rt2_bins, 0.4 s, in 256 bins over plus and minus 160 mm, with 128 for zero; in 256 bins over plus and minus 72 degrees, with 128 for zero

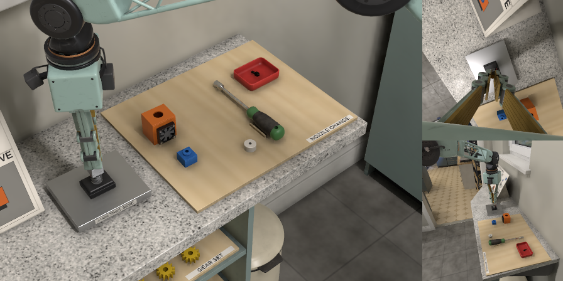R 727 -793 105, 0 1 -100, -54 -84 -1, 8. Base. Camera 1123 78 1053, -44 -56 -70, -78 62 -1

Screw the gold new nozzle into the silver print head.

0 128 128 128 128 128 133 221 128 128 128
